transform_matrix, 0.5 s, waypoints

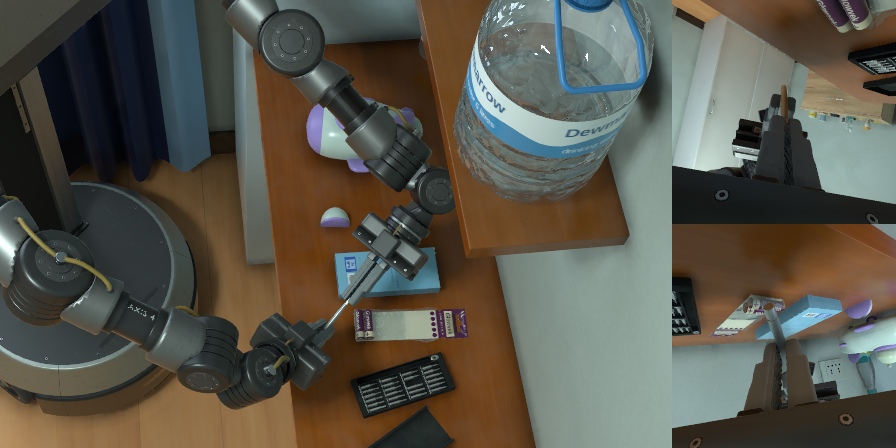R 700 -20 89, 4 81 -59, -100 6 0, 7. L 705 46 113, -5 -90 -44, 100 -5 0, 3. Camera 1043 -600 1691, -24 41 -88, 79 61 7
right matrix: -0.032 -0.998 0.044 0.700 -0.586 0.055 0.808 -0.020 -0.809 0.000 -0.587 0.089; gripper: 0.007
left matrix: 0.025 0.999 -0.048 0.705 0.440 -0.054 -0.896 0.046 -0.898 0.002 -0.441 0.113; gripper: 0.003

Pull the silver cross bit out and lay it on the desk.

right matrix: -0.031 -0.999 0.043 0.701 -0.586 0.053 0.808 -0.020 -0.809 0.000 -0.587 0.088; gripper: 0.000
left matrix: 0.026 0.999 -0.046 0.705 0.440 -0.052 -0.896 0.066 -0.898 0.003 -0.441 0.123; gripper: 0.000
